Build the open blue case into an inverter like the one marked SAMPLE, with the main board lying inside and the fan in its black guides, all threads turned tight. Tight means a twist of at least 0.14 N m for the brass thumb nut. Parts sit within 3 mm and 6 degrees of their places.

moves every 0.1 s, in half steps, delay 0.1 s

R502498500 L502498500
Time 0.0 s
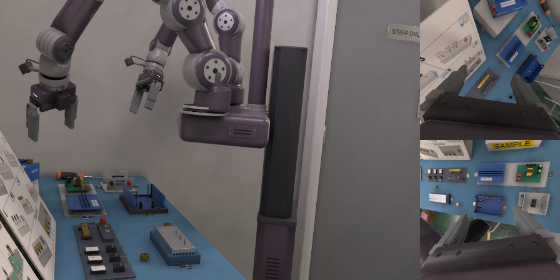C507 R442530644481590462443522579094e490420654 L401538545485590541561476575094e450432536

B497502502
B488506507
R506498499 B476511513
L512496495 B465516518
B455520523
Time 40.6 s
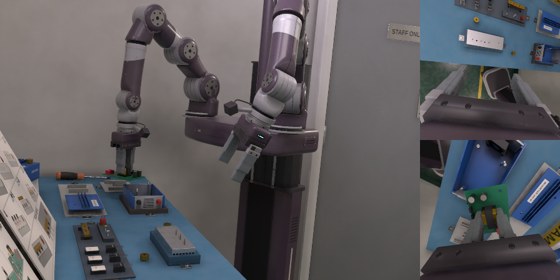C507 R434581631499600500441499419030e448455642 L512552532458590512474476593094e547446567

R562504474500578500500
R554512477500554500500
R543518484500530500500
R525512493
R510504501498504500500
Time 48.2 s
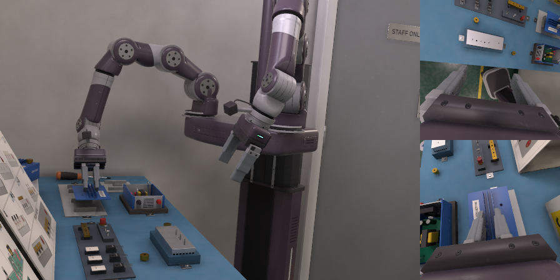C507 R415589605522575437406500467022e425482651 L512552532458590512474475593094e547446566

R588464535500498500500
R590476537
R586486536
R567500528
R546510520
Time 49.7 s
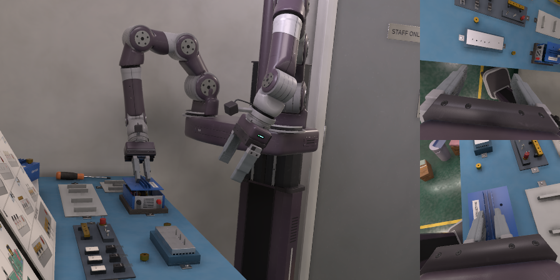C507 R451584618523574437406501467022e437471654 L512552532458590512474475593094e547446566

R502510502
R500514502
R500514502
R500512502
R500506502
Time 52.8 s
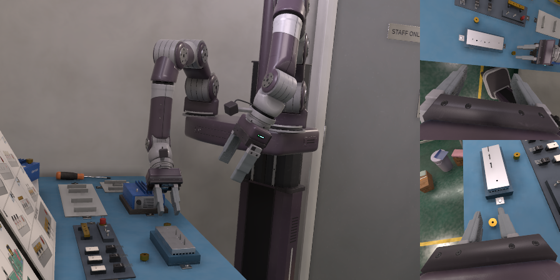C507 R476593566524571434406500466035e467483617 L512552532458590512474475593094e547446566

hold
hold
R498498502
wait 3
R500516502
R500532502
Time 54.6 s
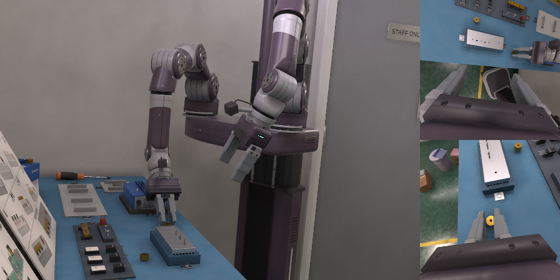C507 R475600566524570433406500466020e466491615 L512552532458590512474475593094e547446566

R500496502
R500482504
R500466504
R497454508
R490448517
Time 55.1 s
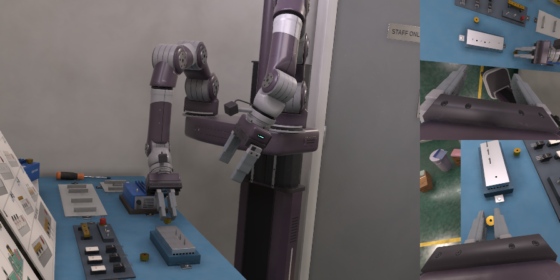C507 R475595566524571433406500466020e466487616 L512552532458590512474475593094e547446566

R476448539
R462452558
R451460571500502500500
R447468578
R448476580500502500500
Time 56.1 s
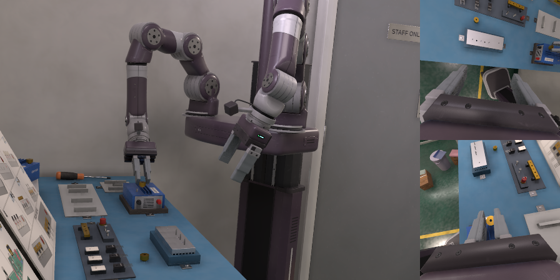C507 R452580600522570432405500469020e445470642 L512552532458590512474475593094e547446566

R488510519500500500500
hold
R500500502
hold
R501498506
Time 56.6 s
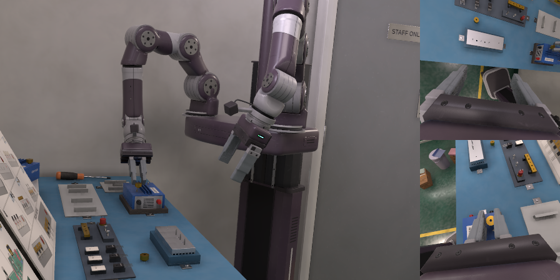C507 R449582604522571433405500469020e441471646 L512552532458590512474475593094e547446566

R496502520
R491506533
R492508525
R497510510
R500514502
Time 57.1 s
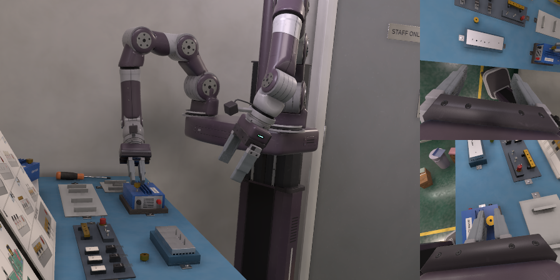C507 R448583608522570432405500469020e438473649 L512552532458590512474476593094e547446566

R502516500
hold
hold
R500502502500500500510
hold
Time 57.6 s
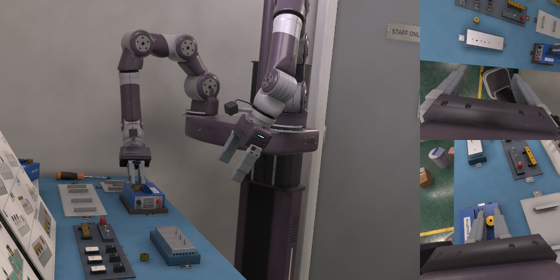C507 R448586608522570432405500469019e437475649 L512552532458590512474475593094e547446566

hold
hold
hold
R500490502502492502500
R502482502504478502500
R504482500508450503500
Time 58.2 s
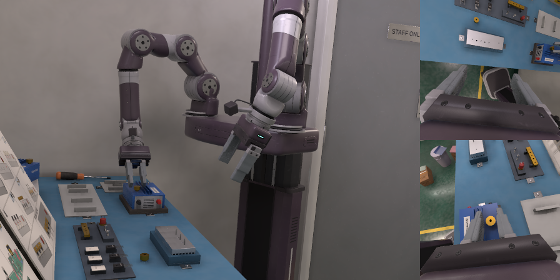C507 R448584608525571434406500465030e437475649 L512552532458590512474475593094e547446566

R504488500515426509500
R502494504529418525500
R501496506539418544504
R502496504538420557500
R502494504528418562500
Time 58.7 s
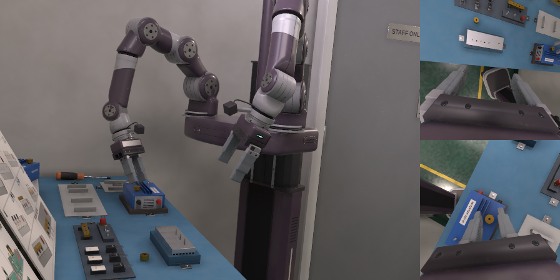C507 R448582609537590478450500413034e443466640 L512552532458590512474476593094e547446566

R500494502516414559500
R498496502505408550500
R498498504497400532500
R498498504497396514500
R499500506498394504500
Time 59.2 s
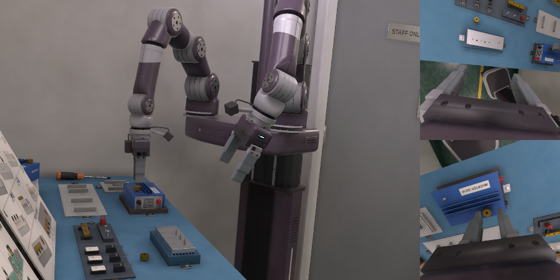C507 R448582609501600500535500406034e460458630 L512552532458590512474475593094e547446566

R501500506500394500500
R501500506502394500500
R500502504506396497500
R502502504523402494500
R500502504538404496500
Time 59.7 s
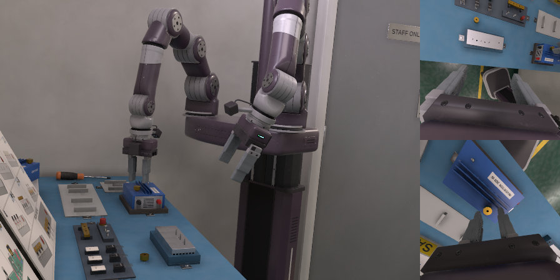C507 R448582610501600505598500479034e461459629 L512552532458590512474475593094e547446566

R498502504532404503500
R498502504519404506500
R501502506504400502500
R501502506491398495500
R499502506489396489500
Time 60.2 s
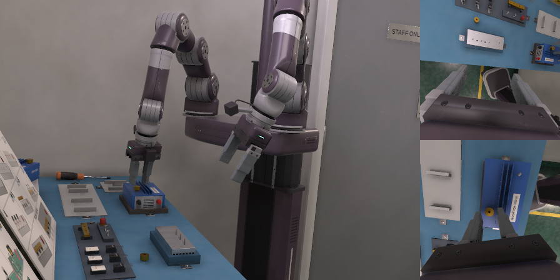C507 R447583610485597517574500567034e467462623 L512552532458590512474475593094e547446566

R498502504490398485500
R500502502494402484500
R500502502497404486500
R500502502499416488500
R498502504501432490500
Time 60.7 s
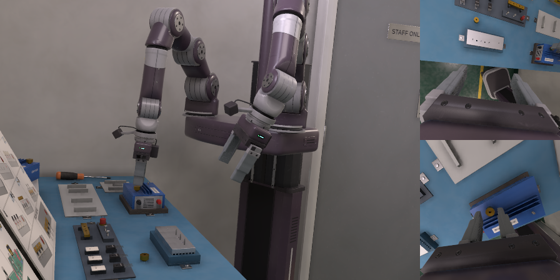C507 R447584610492600499489500599034e462459626 L512552532458590512474475593094e547446566

R498504504503440490500
R500508504503450492500
R500512502501462494500
R502510502502478496500
R502504502500492500500
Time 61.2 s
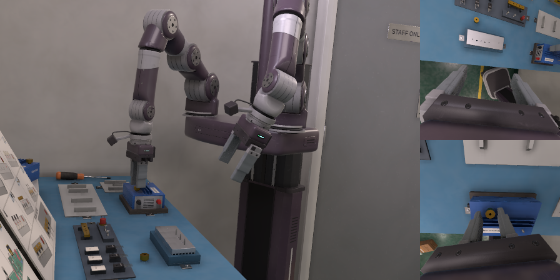C507 R447587611500600500446500584034e458461626 L512552532458590512474475593094e547446566

hold
hold
R496498502500500500494
R494500503
hold
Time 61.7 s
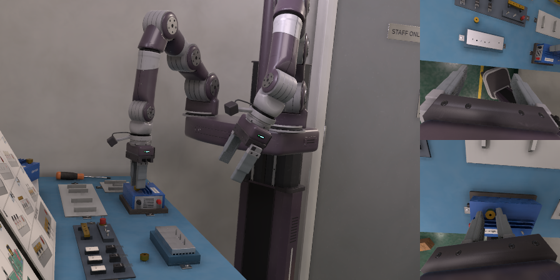C507 R447587610500600500444500583028e457461626 L512552532458590512474475593094e547446566

R498500502498500500483
R500498502
hold
hold
R500498502500508498500
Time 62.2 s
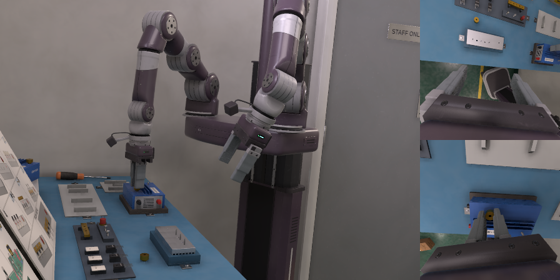C507 R446587610500600500444500583019e457462626 L512552532458590512474475593094e547446566

R500498502500550498500
R500498502500594500500
R500498502500614500500
R500498502500616500500
R500498502502618500500
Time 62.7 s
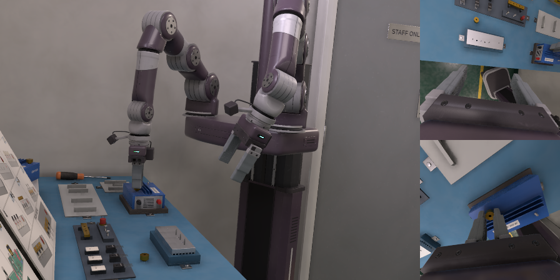C507 R446587610500600499512501599019e457462626 L512552532458590512474475593094e547446566

R500498502502618500500
R500498502500618500500
R500498502500616500500
R500498502500616500500
R500498502500618500500
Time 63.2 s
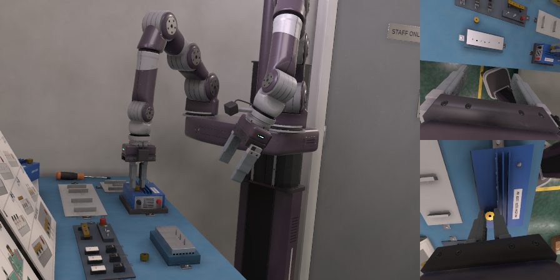C507 R447587611500600500594500533019e457462626 L512552532458590512474475593094e547446566

R500498502500618500500
R500498502500618500500
R500500502500618500500
R500500502498618500500
R500500502498616500500
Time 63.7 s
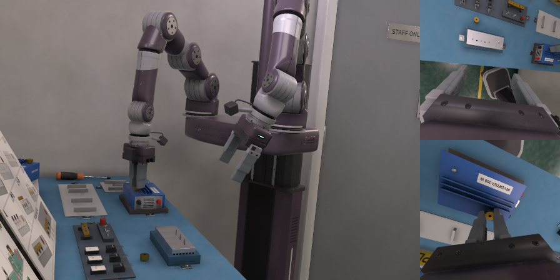C507 R447587611500600500571500429019e457462626 L512552532458590512474475593094e547446566

R498500502500618500500
R498500502500618498500
R498500502500616500500
R498500502500618500500
R498500502500618500500
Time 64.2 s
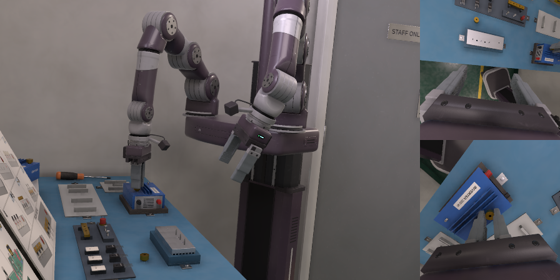C507 R447587610500600500467500405019e457462626 L512552532458590512474475593094e547446566

R498500502500618500500
R500500502500616502500
R500500502500616502500
R500500502500610500500
R500500502500568500500
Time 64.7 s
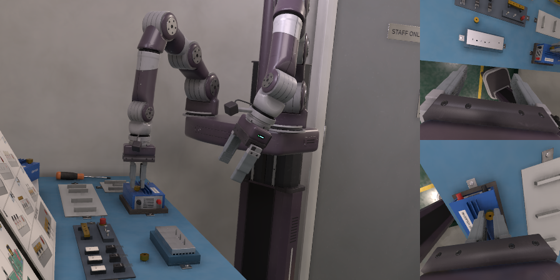C507 R447587610500600500401500488019e457462626 L512552532458590512474475593094e547446566

R500500504500524500500
hold
hold
R500500502500498500510
R500500502500498500509
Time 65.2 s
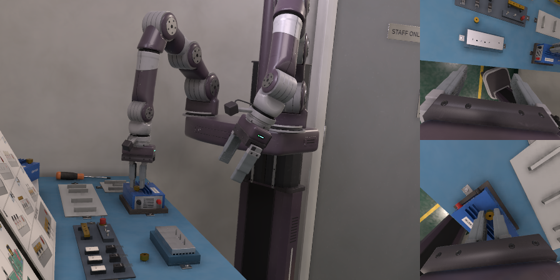C507 R447587610500600500400500508019e457462626 L512552532458590512474475593094e547446566

hold
R500498504
R500498504500492500500
R500498502498452500500
R500498502498406500500
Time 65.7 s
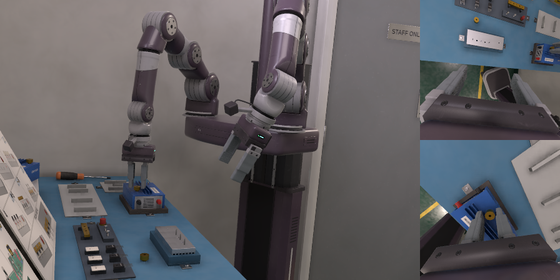C507 R447587611500600500400500500028e457462626 L512552532458590512474475593094e547446566

R500498502500386500500
R500498502500382500500
R500498502498382500500
R500498502498384500500
R500500502500382500500
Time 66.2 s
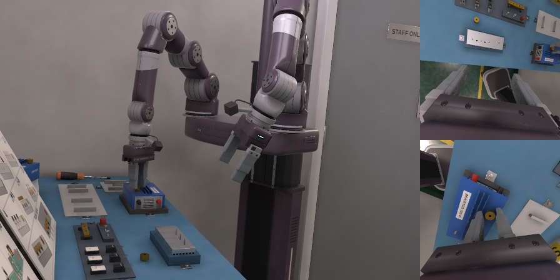C507 R447587610500600499453500412028e457462626 L512552532458590512474475593094e547446566

R500500502500382500500
R500498504500382500500
R500498502500384500500
R500498502500384500500
R500498502498382500500
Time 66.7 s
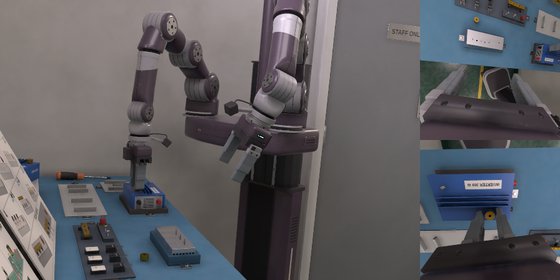C507 R447587610500600500559500419028e457462626 L512552532458590512474475593094e547446566

R500498504498382500500
R500500504500382500500
R500500502500384502500
R500498502500384502500
R500498502500382500500
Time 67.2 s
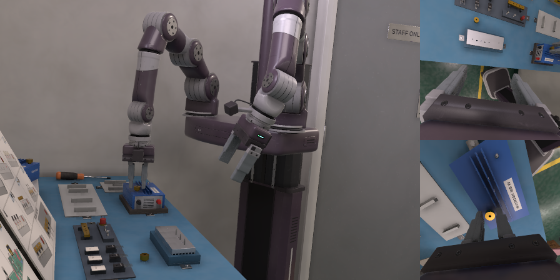C507 R447587611500600500599500517028e457462627 L512552532458590512474475593094e547446566

R500498502500382500500
R498498502498384500500
R500498502498384500500
R500500504500382500500e495500494 Le500500502
R500500504500382500500
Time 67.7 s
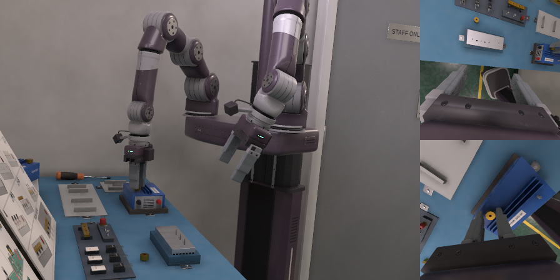C507 R446587610500600500527500596028e458462627 L512552532458590512474475593094e547446566

R500498502498384500500
R500498502498390500500
R500498502500432500500
R500498502500476500500
hold
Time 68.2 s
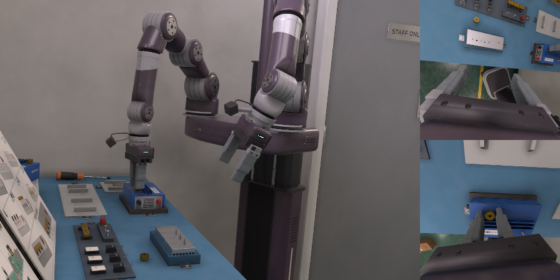C507 R446587610500600500445500583028e457462626 L512552532458590512474475593094e547446566

hold
R500500502500502500483
hold
hold
hold
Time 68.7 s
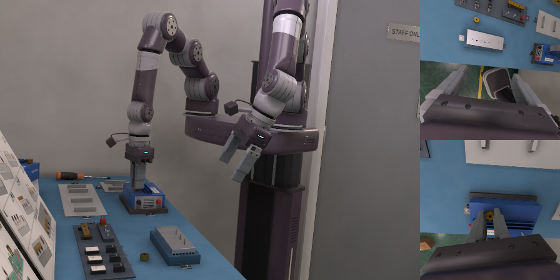C507 R446587610500600500444500583019e457462626 L512552532458590512474475593094e547446566

R500498504498508500500
R500498504500550500500
R500498502500594500500
R500498502500614500500
R500498502500616500500
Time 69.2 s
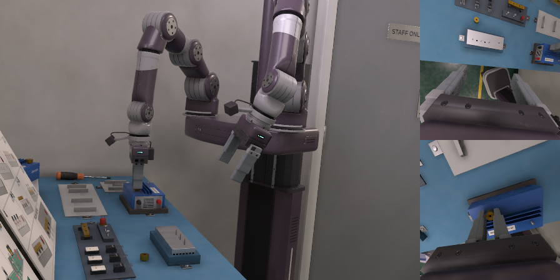C507 R446587610500600500490500599019e457462626 L512552532458590512474475593094e547446566

R500498502500616500500
R500498502500618500500
R500498502502618500500
R500498502500618500500
R500498502500616500500
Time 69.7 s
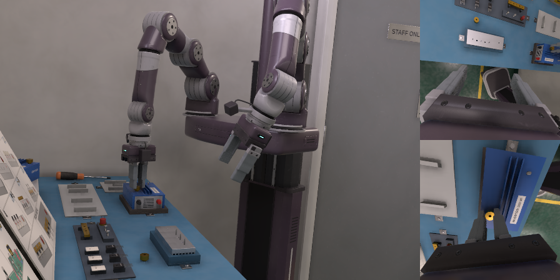C507 R446587611500600500585500553019e457462626 L512552532458590512474475593094e547446566

R500498502500616498500
R500498502500618498500
R500498502500618500500
R500498502500618500500
R500498502500618500500
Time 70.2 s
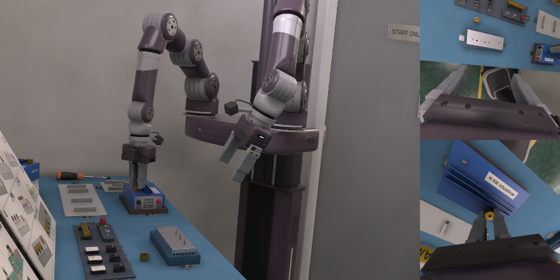C507 R447587611500600500585500447019e457462626 L512552532458590512474475593094e547446566

R500500502500618500500
R500500502500616500500
R500500502500616500500
R500500502500618500500
R500500502500618500500
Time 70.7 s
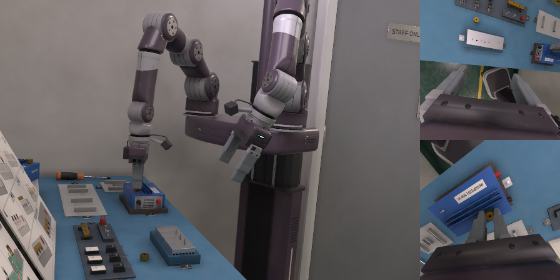C507 R447588610500600500489500401019e457462626 L512552532458590512474475593094e547446566

R498500502500618500500
R500500502500616500500
R500500502500618500500
R500500502500618500500
R500500502500608500500
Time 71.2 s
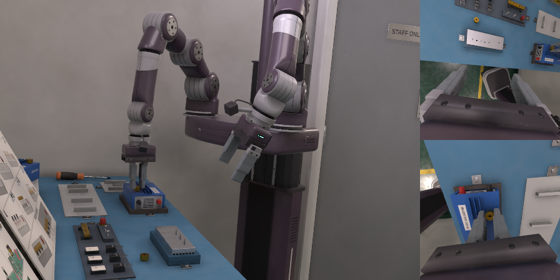C507 R447588610500600500406500467019e457462626 L512552532458590512474475593094e547446566

R500500502500568500500
R500500502500524500500
hold
hold
R500500502500500500510
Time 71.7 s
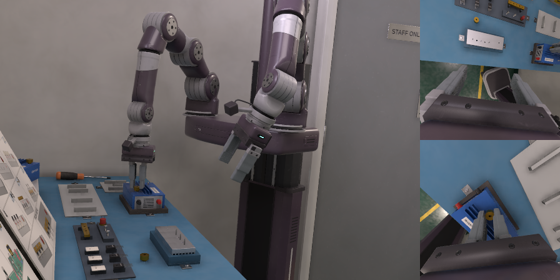C507 R447588610500600500400500508019e457462627 L512552532458590512474475593094e547446566

R500500502500500500509
hold
R500498504
R500498504498492500500
R500498502498450500500
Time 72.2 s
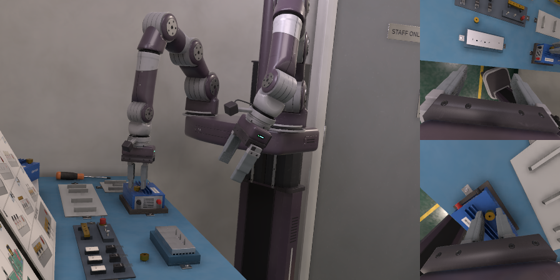C507 R446588610500600500400500507028e457463626 L512552532458590512474475593094e547446566

R500498502500406500500
R500498502500386502500
R500498502498382500500
R500498502500382500500
R500500502500382500500
